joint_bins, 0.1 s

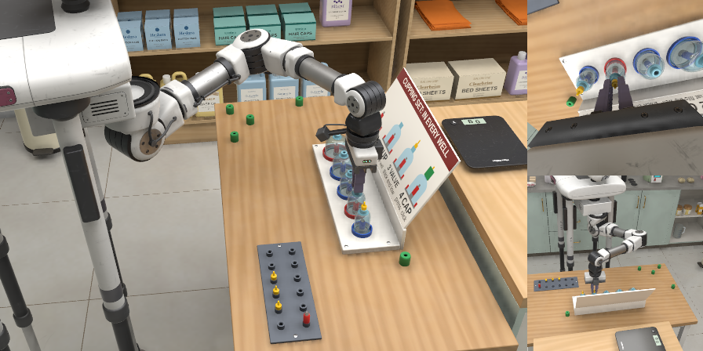R joints -29 102 84 102 77 93 119, 698 -195 99, 0 0 -100, 22 98 0, 11. Torso joints 540. Base. Camera 163 -1193 991, 24 76 -61, 95 -31 -2

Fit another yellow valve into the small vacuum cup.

128 128 128 128 128 128 128 0 128 128 128 128
